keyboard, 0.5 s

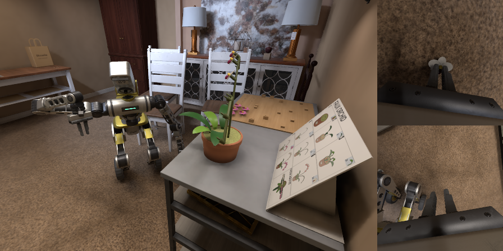R -601 514 885, 5 99 -13, -62 -7 -78, 19. L -19 1214 1292, 17 94 -31, -53 -17 -83, 10. Base. Camera 1244, 0 46 89, 100 0 0

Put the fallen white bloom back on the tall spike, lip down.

L> r32 s2 i3 q1 j2 x10
